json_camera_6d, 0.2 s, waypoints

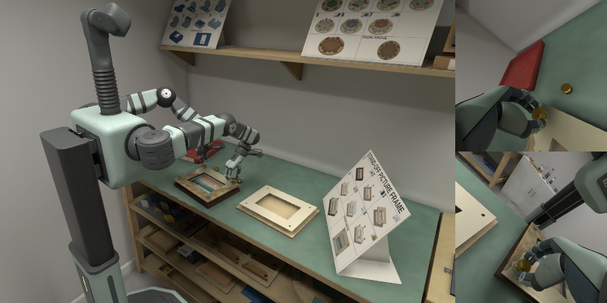R 28 125 1317, 1 90 43, -81 26 -52, 22, tips 12 22 104, 20 57 105, 5 56 105, -8 37 47. L -120 58 1454, 0 90 44, 32 42 -85, 22, tips 14 -23 104, 21 -58 106, 5 -58 106, -9 -36 47. Base. Camera 1617, -1 -90 -43
{"right": {"position": [0.028, 0.125, 1.317], "rotation": [0.581, 0.349, -0.735, -0.814, 0.257, -0.522], "gripper": 0.022, "thumb": [0.012, 0.022, 0.104], "index": [0.020, 0.057, 0.105], "middle": [0.005, 0.056, 0.105], "ring": [-0.008, 0.037, 0.047]}, "left": {"position": [-0.120, 0.058, 1.454], "rotation": [0.947, -0.143, 0.288, 0.321, 0.418, -0.850], "gripper": 0.022, "thumb": [0.014, -0.023, 0.104], "index": [0.021, -0.058, 0.106], "middle": [0.005, -0.058, 0.106], "ring": [-0.009, -0.036, 0.047]}, "base": [0.000, 0.000, 0.000]}

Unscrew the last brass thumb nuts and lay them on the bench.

{"right": {"position": [0.029, 0.125, 1.317], "rotation": [0.423, 0.390, -0.818, -0.906, 0.187, -0.379], "gripper": 0.024, "thumb": [0.012, 0.022, 0.104], "index": [0.020, 0.058, 0.105], "middle": [0.005, 0.057, 0.105], "ring": [-0.008, 0.037, 0.047]}, "left": {"position": [-0.120, 0.058, 1.455], "rotation": [0.990, -0.063, 0.124, 0.139, 0.438, -0.888], "gripper": 0.023, "thumb": [0.014, -0.022, 0.104], "index": [0.021, -0.058, 0.106], "middle": [0.004, -0.058, 0.106], "ring": [-0.009, -0.036, 0.047]}, "base": [0.000, 0.000, 0.000]}
